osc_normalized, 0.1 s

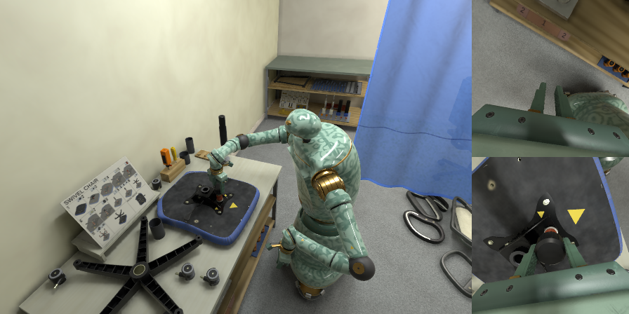R 613 -64 805, 1 0 -100, -62 78 0, 49. L 364 301 600, 22 -2 -98, -25 -97 -4, 18. Base. Camera 605 1009 1745, -7 -82 -57, -99 12 -5

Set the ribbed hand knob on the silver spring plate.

[0.001, -0.003, -0.014, 0.000, 0.000, 0.000, 0.29, 0.000, 0.000, 0.000, 0.000, 0.000, 0.000, 0.67, 0.000, 0.000, 0.000]
